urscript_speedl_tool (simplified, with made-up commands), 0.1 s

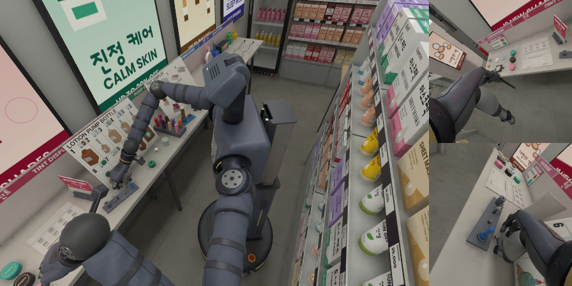R -492 899 568, -6 99 -8, -63 -10 -77, 5, tips 17 32 106, 18 62 108, 6 43 74, -10 40 66, -21 39 60. L -334 547 133, 0 100 0, 100 0 7, 96, tips 15 12 123, 21 -106 124, 4 -106 125, -13 -107 122, -28 -104 102. Base. Camera 1731, -2 72 69, 100 3 0

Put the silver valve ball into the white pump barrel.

right: speedl(in_tool([0.004, 0.001, 0.021, 0.00, 0.00, 0.00]), a=5)
right: rq_move(241)
right: set_thumb([0.000, 0.000, 0.000])
right: set_index([0.000, 0.000, 0.000])
right: set_middle([0.000, 0.000, 0.000])
right: set_ring([0.000, 0.000, 0.000])
right: set_little([0.000, 0.000, 0.000])
left: speedl(in_tool([0.000, 0.000, 0.000, 0.00, 0.00, 0.00]), a=5)
left: rq_move(0)
left: set_thumb([0.000, 0.000, 0.000])
left: set_index([0.000, 0.000, 0.000])
left: set_middle([0.000, 0.000, 0.000])
left: set_ring([0.000, 0.000, 0.000])
left: set_little([0.000, 0.000, 0.000])
set_base([0.000, 0.000, 0.00])
